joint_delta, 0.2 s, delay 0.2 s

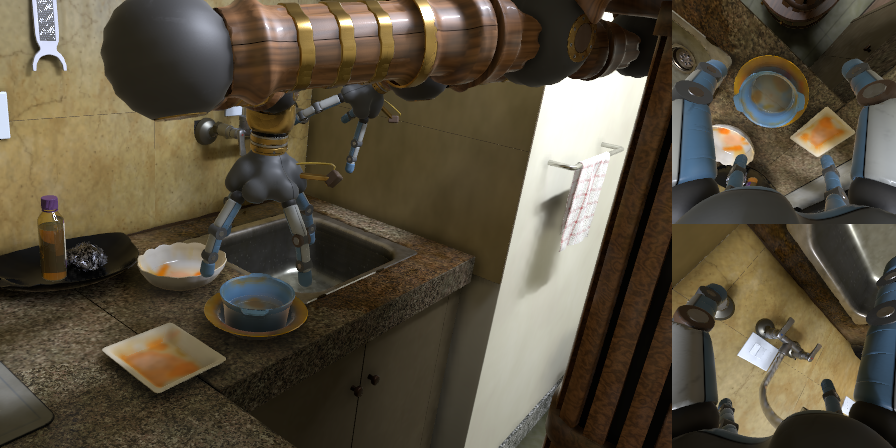R joints -65 81 99 126 153 73 17, 758 -168 304, 78 11 -61, -8 99 7, 195, tips 0 -109 179, 145 0 158, 0 110 178, -146 0 157. L joints 76 85 -107 137 73 -79 58, 461 311 170, 4 -4 -100, -100 8 -4, 195, tips 0 110 178, 109 0 179, 0 -109 179, -109 0 179. Torso joints 457. Camera -208 979 580, 57 -74 -35, -76 -64 10

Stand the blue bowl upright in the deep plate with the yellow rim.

R500500500499500500500500t500499500i501500499m500500500r501500501 L505507513506517494497499t500500500i500500500m500499500r499500500
